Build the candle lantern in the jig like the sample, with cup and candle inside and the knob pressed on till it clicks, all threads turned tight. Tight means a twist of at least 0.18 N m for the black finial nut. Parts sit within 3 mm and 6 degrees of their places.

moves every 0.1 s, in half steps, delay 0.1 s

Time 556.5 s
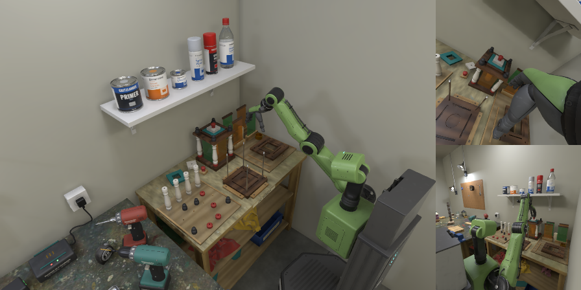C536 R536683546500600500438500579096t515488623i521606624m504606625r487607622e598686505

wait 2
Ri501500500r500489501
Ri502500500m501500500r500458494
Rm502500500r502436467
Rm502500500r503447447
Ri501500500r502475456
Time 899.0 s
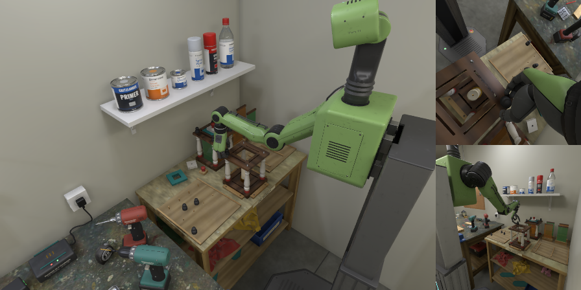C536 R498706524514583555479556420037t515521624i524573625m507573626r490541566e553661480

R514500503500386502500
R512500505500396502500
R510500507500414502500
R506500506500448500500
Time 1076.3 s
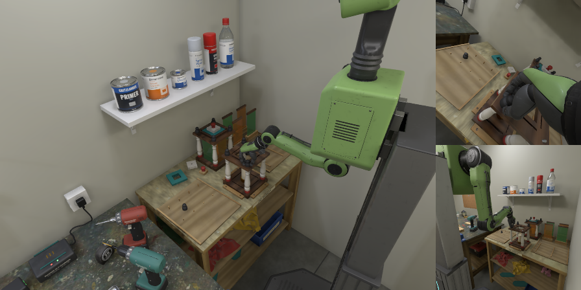C536 R523710502501600502417500556017t511530624i524562626m506561625r490541557e606671451

R502500502485528513500t509527490i498486495r500501499
R502500502487528513500r500501500
R502500502487528515500
R502502502487528515500t513527490
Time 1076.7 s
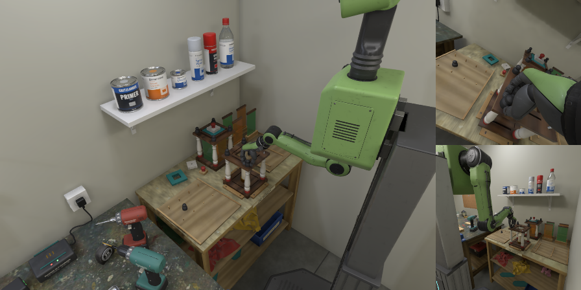C536 R523710502491599492431500572015t509531623i525561625m506561625r490543556e608671452

R502502502489524513500
R502500500491518510500t515527490i496486494m499487494
R500500500494512506500
hold
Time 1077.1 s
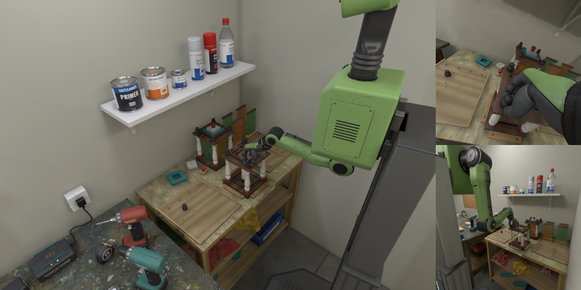C536 R524710502481597487442500582015t509532623i525562625m506561625r490543556e611670452

Rt517526490i497484494
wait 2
Rt510514496i498492497m500493497
Rt499500500i499500500m499500500
Rt500498500i499502500m500502500
Rt500497500i499503500m500503500
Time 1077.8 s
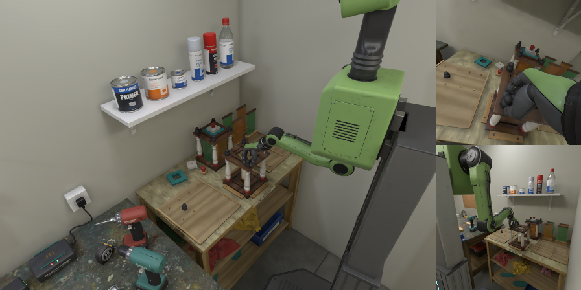C536 R524709502480597486443500582017t507531623i525563626m505562625r490543556e611670452

Rt501496500i500503500m500504500
Rt503492501i500507500m500509501r500499502
Rt506491501i500508500m501512501r500499505
Rt506494501m502512501r500499505
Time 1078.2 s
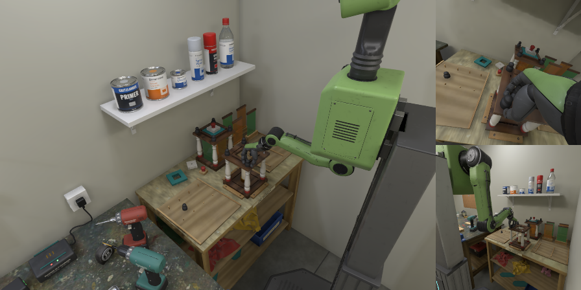C536 R524709502480597486444500583032t510523624i524570626m505569625r490542558e611670452

Rm502510500r500499506
Rt502499500r500499505
Rr500499504
Rt501500500
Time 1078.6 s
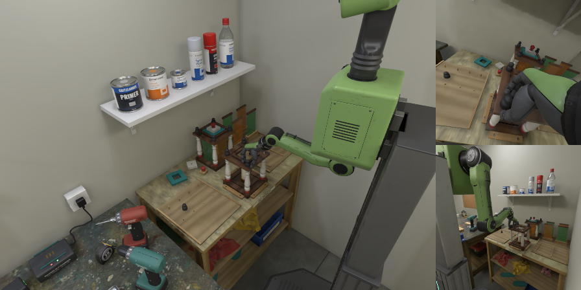C536 R524710502480597486443500582040t514520624i524573626m507578625r490541565e611670452

Rm500500501
Rm500499501r500500501
Rm500498501
R498494498t500499500i500501500
R498480498
R498464500m499498500
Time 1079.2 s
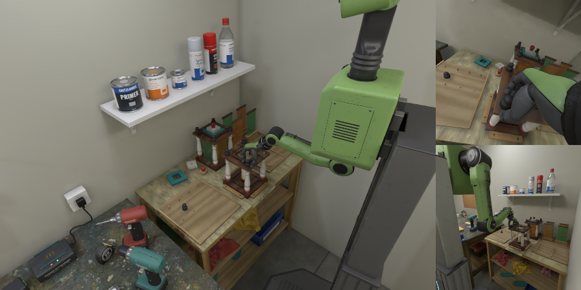C536 R524709502480597486443500582040t514520624i524574626m507577626r490540566e611670452

R500454500
R497448512502502502500
R492442534506504502500
R485450563512506501500
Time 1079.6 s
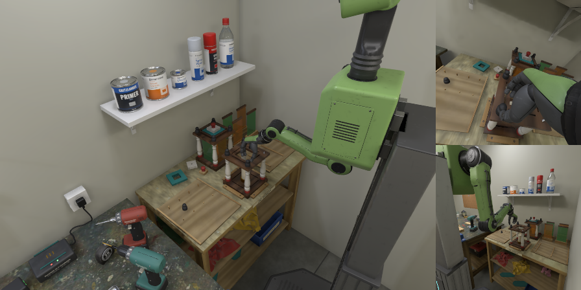C536 R523699504480597488445499583040t514519624i524574626m506575626r490541566e610670454

R479472593516506503500
R478492611518506503500
R482500617520508503500
R492500619518508505500
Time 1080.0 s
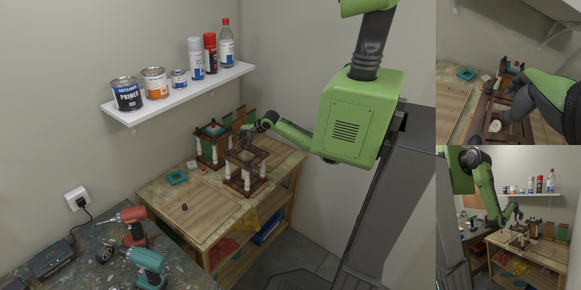C536 R519693524478597500448488585040t514519624i524574626m506575626r490541566e606669468

R500500618518508505500
R508502620518508503500
R516506619516510501500
R526510617514512499500
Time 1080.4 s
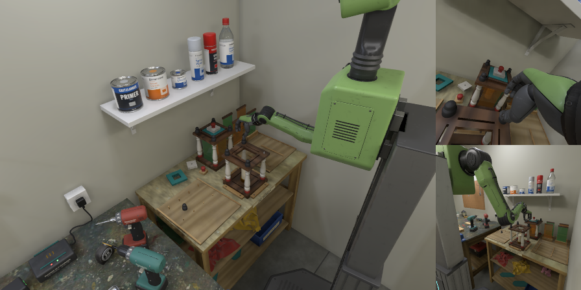C536 R519694549476596514454476585040t514519624i524574626m506575626r490541566e605664482

R536512610512512499500
R537512594510510498500
R534510570506508498500
R522506543504506500500
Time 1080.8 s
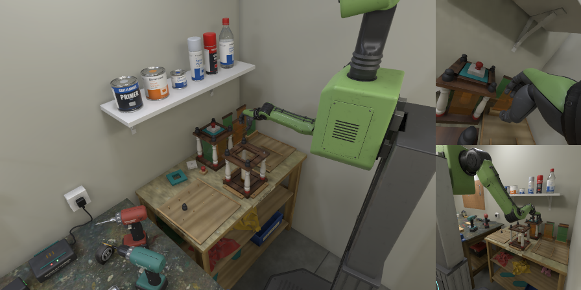C536 R525697571478595522460471587040t514519624i524574626m506575626r490541566e605659493

R511500517
R504498504
hold
hold
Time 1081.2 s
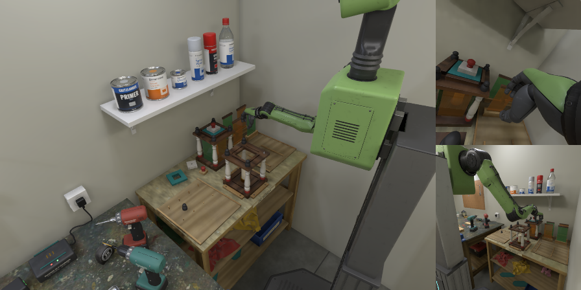C536 R527697574478595524462469587040t514519624i524574626m506575626r490541566e605657495

B500500502
B500500509
R500500500 B500500521
R498500498 B500500533
R496500498 B500500544
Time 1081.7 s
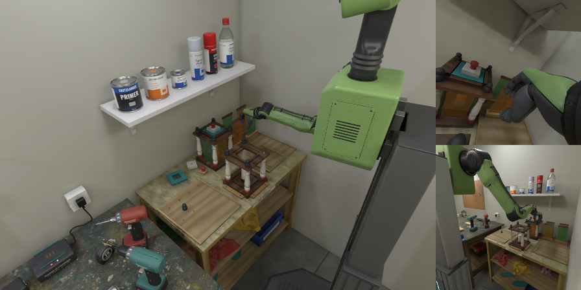C536 R523697573478595523459469586040t514519624i524574626m506575626r490541566e603657496

B500500553
B500500561
R498500498 B500500567
B500500573
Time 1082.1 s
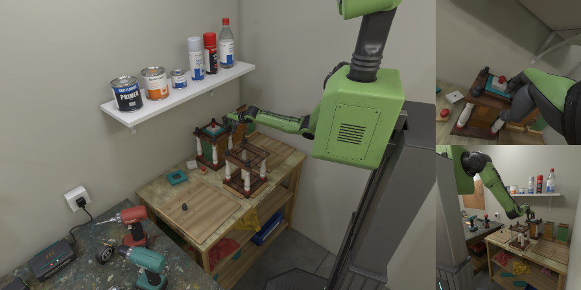C536 R498697560475595520447469579040t514519624i524574626m506575626r490541566e589657496

B500500578
B500500581
B500500582
B500500581
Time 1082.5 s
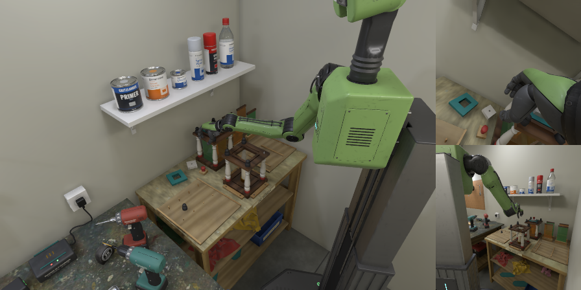C536 R466697534471595513431470565040t514519624i524574626m506575626r490541566e569657492

B500500579
B500500576
B500500571
B500500564
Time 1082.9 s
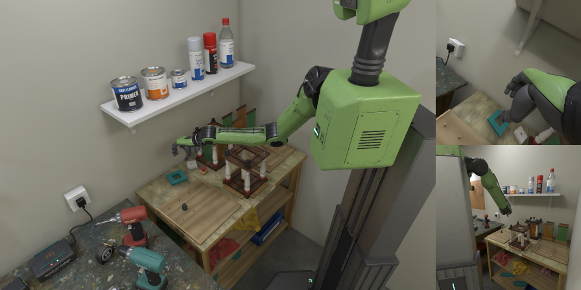C536 R439697501469595506417470548040t514519624i524574626m506575626r490541566e549657483

B500500556
B500500547
B500500537
R502500502 B500500526
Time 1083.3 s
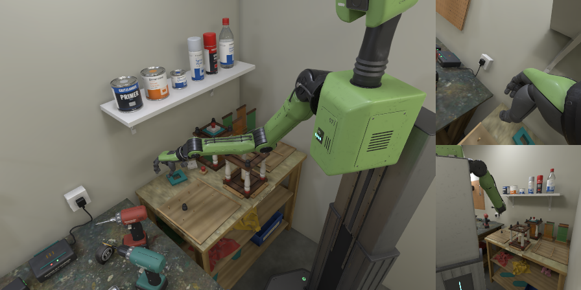C536 R425697473468595501411470533040t514519624i524574626m506575626r490541566e536657474

B500500515
R502500504
hold
hold
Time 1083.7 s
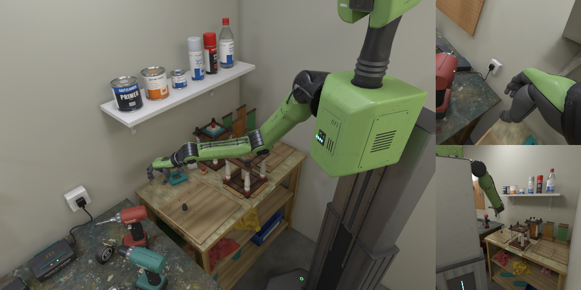C536 R422697464468595499409469528040t514519624i524574626m506575626r490541566e533657471

hold
hold
hold
R500508500e500508500
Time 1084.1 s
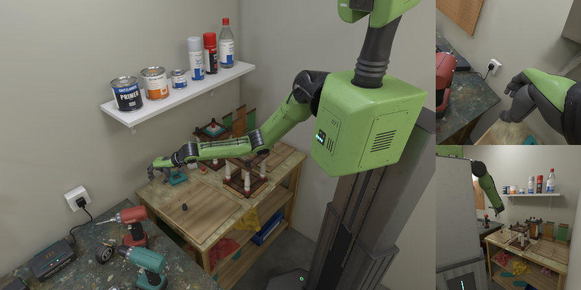C536 R422697465468595499409469528040t514519624i524574626m506575626r490541566e533657472

R500522500e500522500
R500538500e500536500
R500548500e500544498
R500550500e500546498
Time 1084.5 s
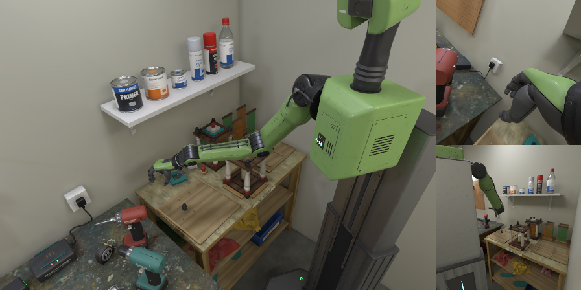C536 R422702465468595499409469528040t514519624i524574626m506575626r490541566e533661472

R500544498e500544500
R500530498e500538502
hold
hold
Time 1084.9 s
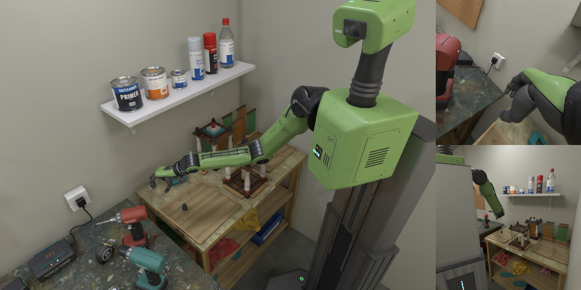C536 R422711465468595499409469528040t514519624i524574626m506575626r490541566e533671472

hold
hold
hold
R506516506500502496500
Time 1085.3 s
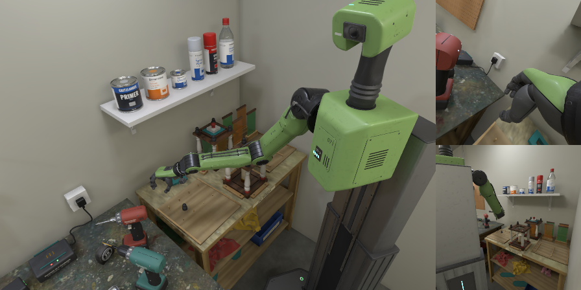C536 R422711465468595499409469528040t514519624i524574626m506575626r490541566e533671472

R513534513500506490500
R523560523499510484500
R532576530497512480500
R542588536497514478500
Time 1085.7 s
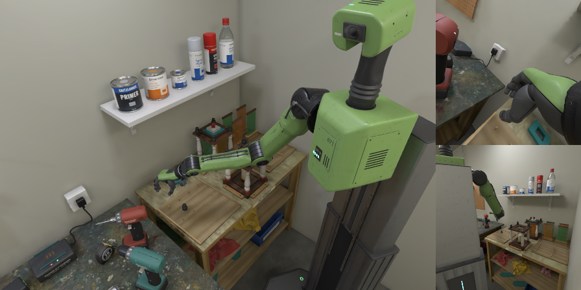C536 R427722469478597500408479534040t514519624i524574626m506575626r490541566e533671471

R548590538497516476500
R552586535499516476500
R550578532499514478500
R541560524499512484500
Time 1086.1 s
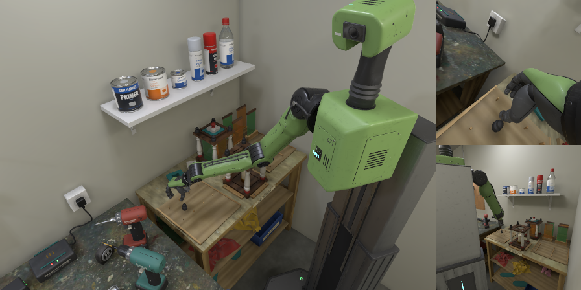C536 R436739476492600500410493544040t514519624i524574626m506575626r490541566e534672470

R531540516499508488500
R516520509
R506506504
hold
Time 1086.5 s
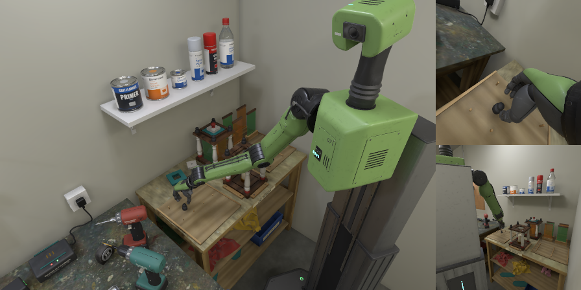C536 R442746479499600500412500548040t514519624i524574626m506575626r490541566e534672469

hold
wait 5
R500518500500498500500
R500540500500494498500
R500550498500492498500
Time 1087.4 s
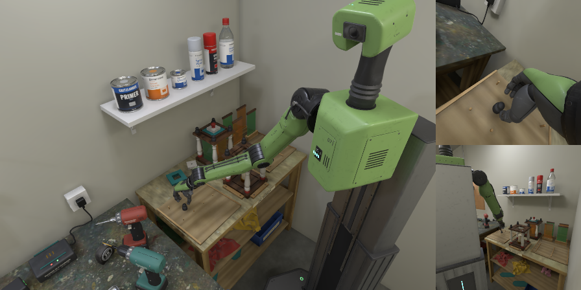C536 R442749479500600500412500547040t514519624i524574626m506575626r490541566e533672469

R500548498500492500500
R502536500500494500500
R502522500500496500500
R500510500
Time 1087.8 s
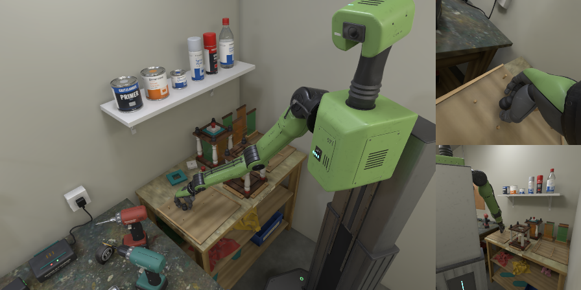C536 R442758479500600500409500542040t514519624i524574626m506575626r490541566e528671464

hold
hold
hold
Rt501505500i500494500m500494500
hold
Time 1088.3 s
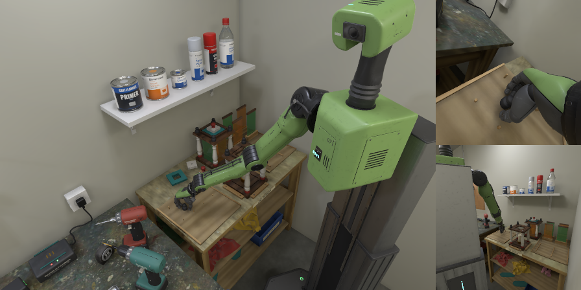C536 R442759478500600500409500542040t514520624i524574626m506575626r490541566e527671464

Ri500494500m500494500
Rt500504500i500494499m500494499
Rt500503500i500494500m500494500
Rt500503500i500495500m500494500
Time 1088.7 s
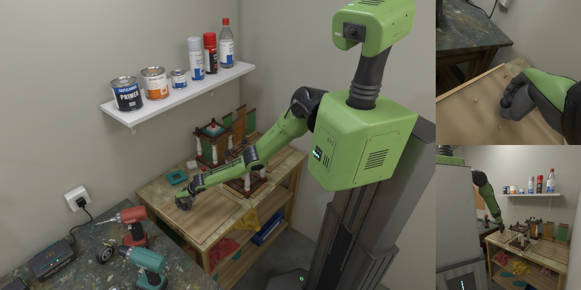C536 R442759479500600500409500542025t515526624i524565625m506566625r490541566e527671464

Rt500504500i500496500m500495500
Rt500504500i500494500m500494500
Rt500499500m500499500
Rt500504499i499499500m500498499
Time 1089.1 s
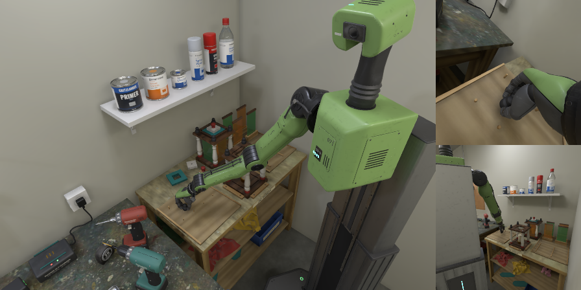C536 R442758479500600500409500542020t515526625i524561626m506562626r490541566e527671464

Rt501511497i499498498m500496497r500500498
Rt501516496i499497498m500494497r500500497
Rt501512497m500495498
Ri499495499m500494498r500500497
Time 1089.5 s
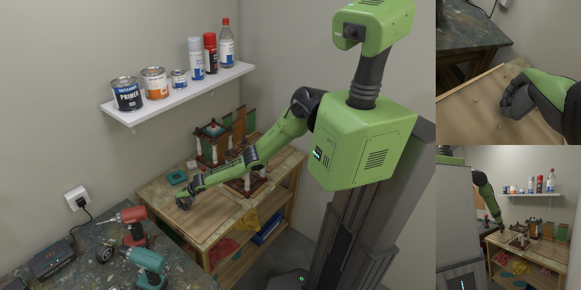C536 R442759479500600500409500542019t515528624i524561625m506562625r490541564e527671464

Rr500500497
hold
Rr500500497
Rr500498499
hold
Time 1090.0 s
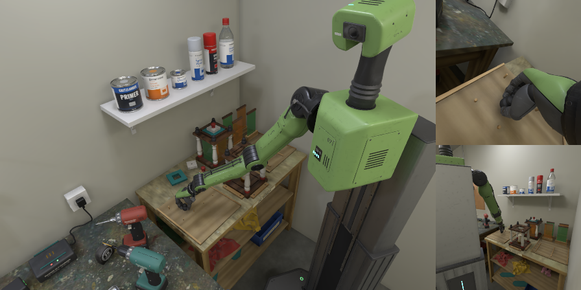C536 R442759479500600500409500542019t515528624i524561626m506562626r490540560e527671464

Rr500498499
hold
Rr500499499
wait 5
R500492500
R500480500500502500500
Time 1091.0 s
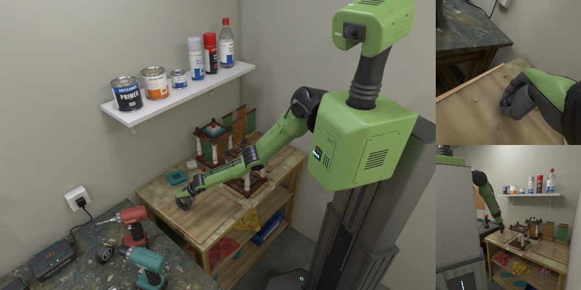C536 R442758478500600500409500542019t515528624i524561626m506562626r490538559e527671464

R500464502500506500500
R500452502500508500500
R502450500500508500500
R502458498500508500500
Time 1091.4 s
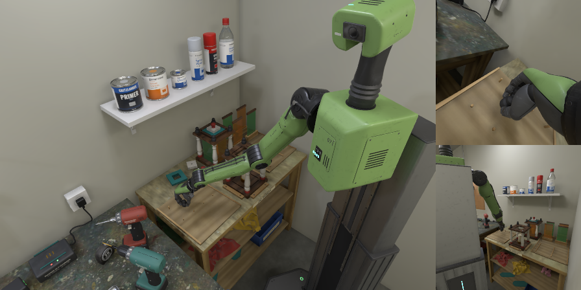C536 R442750479500600500411500546019t515528624i524561626m506562626r490538559e531672467

R500476498
hold
hold
hold
hold
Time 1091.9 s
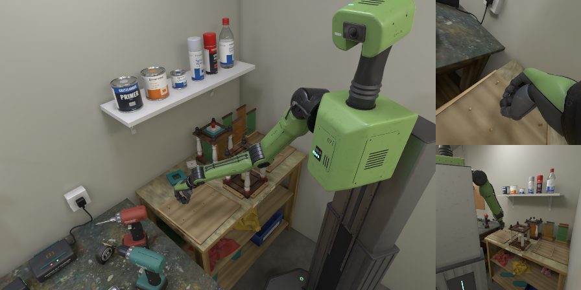C536 R442746479500600500412500548019t515528624i524561626m506562626r490538559e534672469

R489484487500496502500
R479470471500492504500
R466450454502486506500
R459434440504482506500
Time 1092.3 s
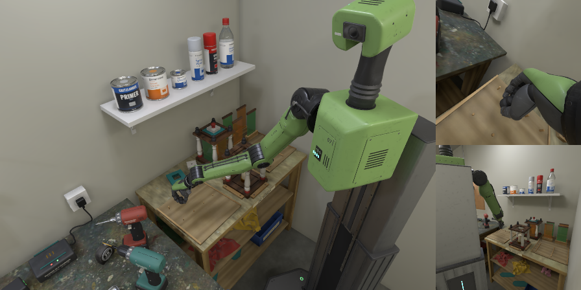C536 R438740474498600501410498543019t515528624i524561626m506562626r490538559e533672468

R457420432504478508500
R458416430504478510500
R463412432504478510500
R469408431504478510500
